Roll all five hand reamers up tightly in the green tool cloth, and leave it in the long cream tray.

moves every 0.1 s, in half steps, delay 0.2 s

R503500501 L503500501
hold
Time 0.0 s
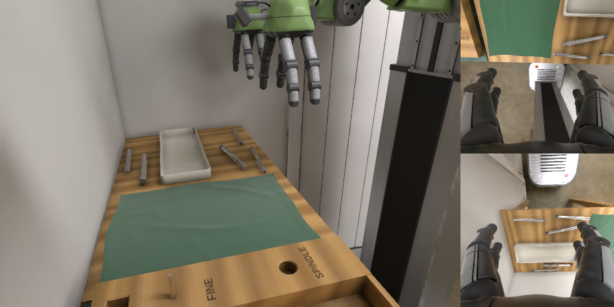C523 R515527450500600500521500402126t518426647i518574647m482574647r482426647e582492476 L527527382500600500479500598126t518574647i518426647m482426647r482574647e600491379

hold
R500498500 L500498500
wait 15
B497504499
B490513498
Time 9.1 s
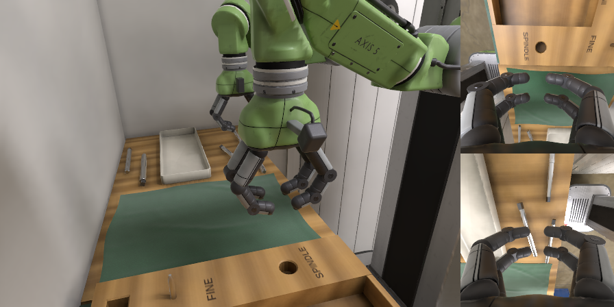C523 R505561425500600500597500524019t518482631i518518631m482518631r482482631e572516461 L516554330500600500402500479022t518519631i518481630m482481630r482519630e582515361

R489526474498480501500
R493518481499486503500 L501498502
R498508492
hold
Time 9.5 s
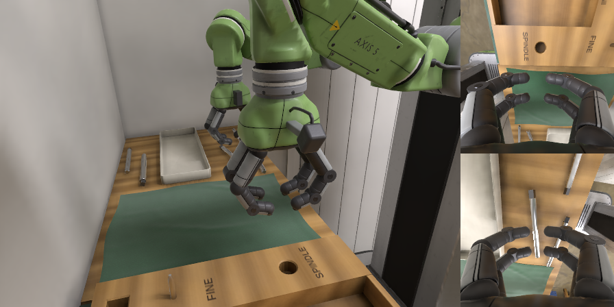C523 R502567419500600500593499538019t518482631i518518631m482518631r482482631e568518458 L516554330500600500402500479022t518519631i518481630m482481630r482519630e582515361

hold
R501500502
hold
R501510502500498500500
R502528499
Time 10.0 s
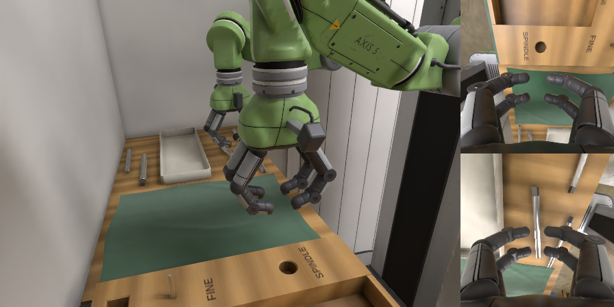C523 R502567419499600500592501539019t518482631i518518631m482518631r482482631e567519457 L516554330500600500402500479022t518519631i518481630m482481630r482519630e582515361

R502538499500498500500
R502538499
R503526501
R503512501
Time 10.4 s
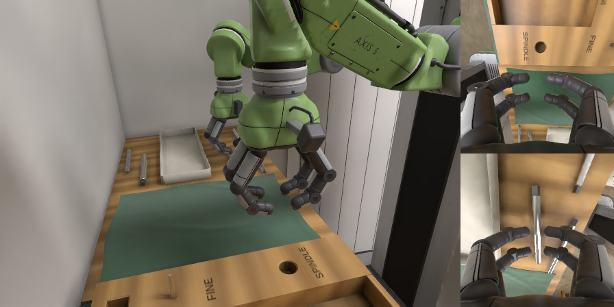C523 R502572418500600500592500540019t518482631i518518631m482518631r482482631e567521457 L516554330500600500402500479022t518519631i518481630m482481630r482519630e582515361

hold
hold
hold
hold
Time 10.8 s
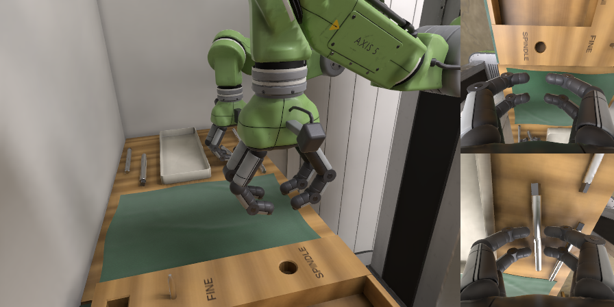C523 R502576418500600500591500540019t518482631i518518631m482518631r482482631e568523458 L516554330500600500402500479022t518519631i518481630m482481630r482519630e582515361

hold
R504498502
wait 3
R501502502
R501506502
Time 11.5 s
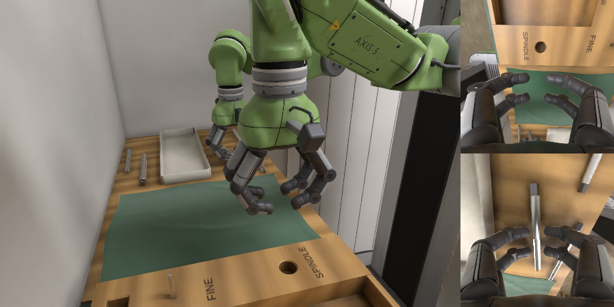C523 R502576418500600500592500540019t518482631i518518631m482518631r482482631e568523458 L516554330500600500402500479022t518519631i518481630m482481630r482519630e582515361

R501508502
R501508502
R503508501
R503508501
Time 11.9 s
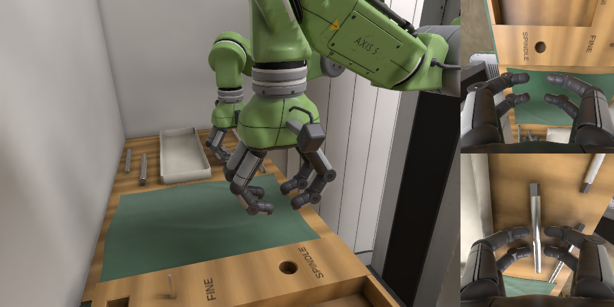C523 R502577418500600500592500540019t518482631i518518631m482518631r482482631e568523458 L516554330500600500402500479022t518519631i518481630m482481630r482519630e582515361

R503510501
R501498502t500499500r500499500
R503498501
hold
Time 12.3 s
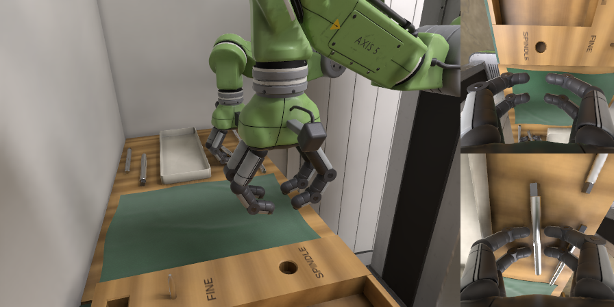C523 R502578418499600500592501540019t518483630i518518630m482518630r482483630e568524458 L516554330500600500402500479022t518519631i518481630m482481630r482519630e582515361

hold
hold
hold
Rt500503500i500497500m500497500r500503500
